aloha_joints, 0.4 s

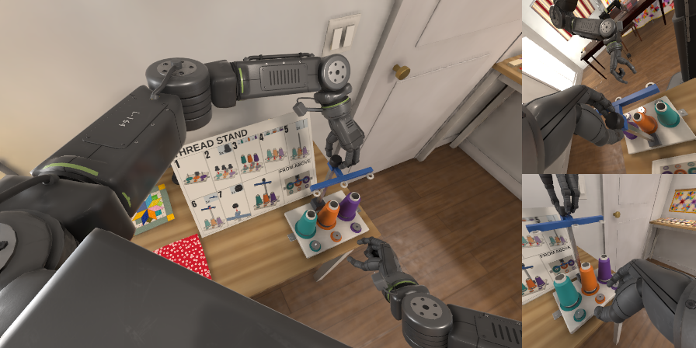R joints 61 58 -123 130 153 55 -25, 365 -119 158, 18 63 -76, 96 -27 0, 24, tips 12 13 104, 12 64 105, 5 36 63, -8 34 55, -18 33 50. L joints 80 17 -90 66 119 -72 -77, 523 -4 272, 0 0 -100, 48 88 0, 29, tips 14 -17 105, 20 -60 106, 5 -58 105, -9 -36 47, -18 -35 43. Torso joints 882. Base. Head 23 56. Camera 120 27 740, 51 22 -83, 39 -92 0
[1.393, 0.304, -1.575, 1.151, 2.073, -1.260, -1.352, 0.36, 0.014, -0.017, 0.105, 0.020, -0.060, 0.106, 0.005, -0.058, 0.105, -0.009, -0.036, 0.047, -0.018, -0.035, 0.043, 1.073, 1.016, -2.147, 2.270, 2.677, 0.968, -0.430, 0.30, 0.012, 0.013, 0.104, 0.012, 0.064, 0.105, 0.005, 0.036, 0.063, -0.008, 0.034, 0.055, -0.018, 0.033, 0.050, 0.882, 0.000, 0.000, 0.000, 0.400, 0.976]

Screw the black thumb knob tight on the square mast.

[1.394, 0.304, -1.575, 1.151, 2.072, -1.258, -1.351, 0.44, 0.013, -0.015, 0.105, 0.020, -0.063, 0.106, 0.005, -0.063, 0.105, -0.009, -0.034, 0.052, -0.017, -0.032, 0.048, 1.074, 1.016, -2.147, 2.269, 2.678, 0.967, -0.430, 0.30, 0.012, 0.013, 0.104, 0.012, 0.064, 0.105, 0.005, 0.036, 0.063, -0.008, 0.034, 0.055, -0.018, 0.033, 0.050, 0.882, 0.000, 0.000, 0.000, 0.399, 0.976]
